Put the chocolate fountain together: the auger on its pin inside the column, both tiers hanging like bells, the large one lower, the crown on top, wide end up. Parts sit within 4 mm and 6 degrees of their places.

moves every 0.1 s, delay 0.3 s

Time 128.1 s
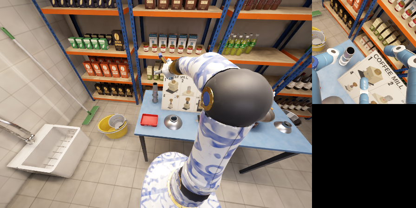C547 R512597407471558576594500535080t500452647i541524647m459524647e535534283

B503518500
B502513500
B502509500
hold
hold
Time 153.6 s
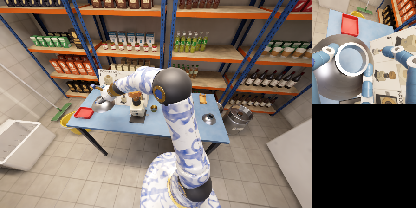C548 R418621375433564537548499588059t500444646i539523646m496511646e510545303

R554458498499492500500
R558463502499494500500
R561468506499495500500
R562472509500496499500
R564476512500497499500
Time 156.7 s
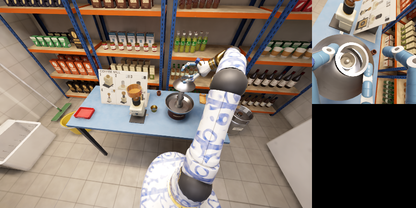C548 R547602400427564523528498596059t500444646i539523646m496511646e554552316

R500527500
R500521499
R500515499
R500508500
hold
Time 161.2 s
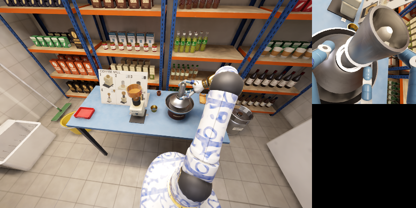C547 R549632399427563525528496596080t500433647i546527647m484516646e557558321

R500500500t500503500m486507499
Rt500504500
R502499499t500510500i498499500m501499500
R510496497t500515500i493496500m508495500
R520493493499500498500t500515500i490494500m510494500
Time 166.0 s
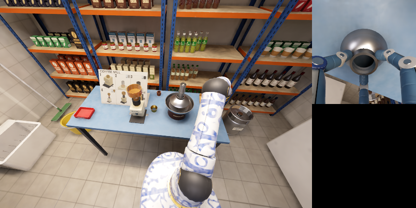C547 R608678379500600500511500599047t500469647i527515647m472516647e558572332

Rt500516494
Ri481489491
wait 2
R500487500
R500473500500499500500
R497462499500494500500
R494458499500487500500
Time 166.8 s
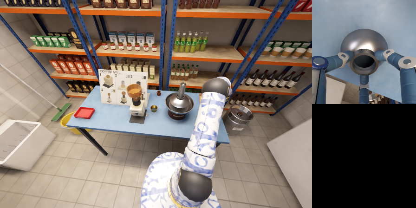C548 R608677379500600500511500599043t500471646i525515646m474516646e558572332

R490455498500483500500
R486454497500482500500
R482453496500481500500
R479452495499481500500
R477451495499481500500
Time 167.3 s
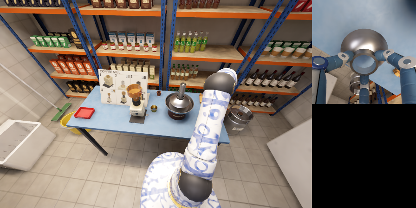C548 R605656378500600501492499600043t500471646i525515646m474516646e555561325

R476450496499481500500
R474451497499481500500
R473453497499481501500
R472456499499481501500
R472459500499481500500i480490492
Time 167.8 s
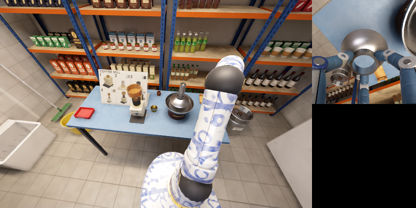C547 R593631376501600501458500591043t500471646i525515646m474516646e548548313

R471462502500481500500
R469464504500481501500
R468467506499481501500
R466470508499481500500
R462474511500481500500
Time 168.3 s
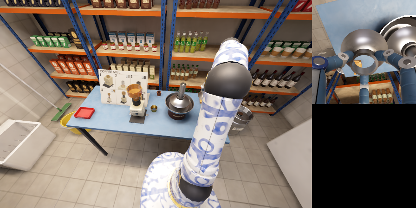C547 R578609376501600501430500571043t500471646i525515646m474516646e542542303

R459479514500481500500
R459488516500482500500
R461497516500484501500
R469503513500489501500
R479506509500493501500
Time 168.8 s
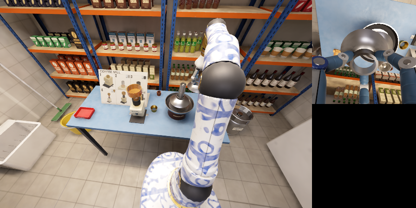C547 R559595381501600501409501542043t500471646i525515646m474515646e538541303

R490506504
R497502501
hold
hold
R498505508e495505508
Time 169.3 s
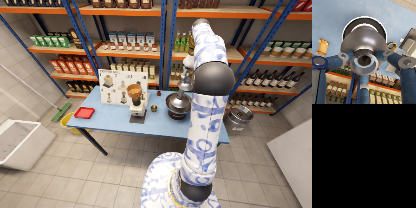C548 R547597386500600500404500528043t500471646i525515646m474515646e535543306

R496511516e495510516
R495515520500500499500
R497515518
R498515511
R498516505
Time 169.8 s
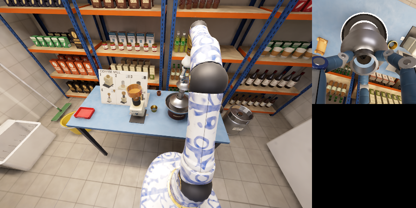C548 R546600390500600500404500528043t500471646i525515646m474515646e534545310

R499513501
R500511500
R500512500
R500514500
R500518500
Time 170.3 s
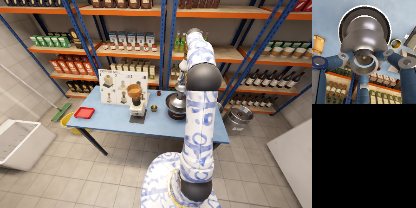C547 R545607395501600501404501529043t500471646i525515646m474515646e533548314

R500521500
R500520500
R500517499
R500513499
R500509500
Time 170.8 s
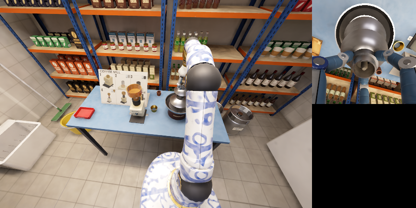C548 R545617395501600501404501529043t500471646i525515646m474515646e533548314

R500505500
hold
hold
Rt500512495i485492494m516491493
Rt500504499i495497499m506497499
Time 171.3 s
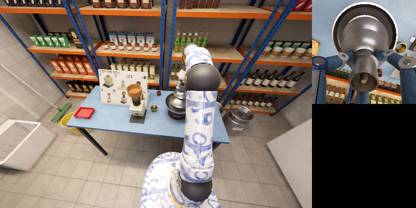C547 R545622395501600501404500529043t500471646i525515646m474515646e533548315

Rt500499500i501500500m499500500
Rt500499500i501501500m499500500
Rt500498500i501501500m499501500
Rt500498500i502501500m499501500
R500500500t500494500i505503500m496503500
Rt500493500i506503500m494503500
Rm496502500
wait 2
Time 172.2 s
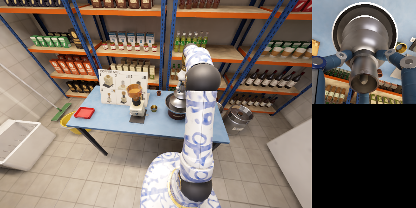C547 R545622395501600501404500529051t500467646i529517647m471517647e533548315

hold
R500487500t500495500i505503500m495503500
R500474500t500492500i508504500m493504500
R500466500i507504500
R498465500499499500500i504502500
R486467504499494500500m498501500
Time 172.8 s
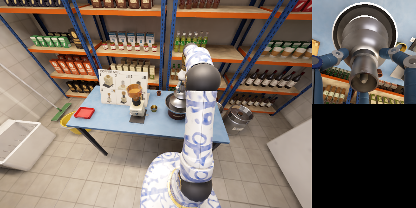C548 R545621395501600501404500529063t500460646i534520647m466520647e533548315

R472472508499489500500
R458482511499484500500
R449493512500482500500
R445503511500482500500
R446510509500483501500
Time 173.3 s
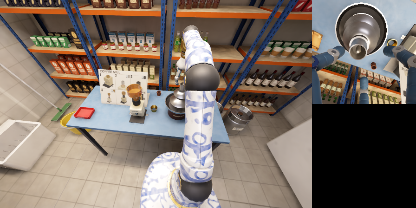C547 R539603396501600500402501521077t500454646i540523647m460523647e532549316

R452520506499486501500
R459531503500489501500
R469543502500492501500
R478549501500494500500
R485553501500496500500
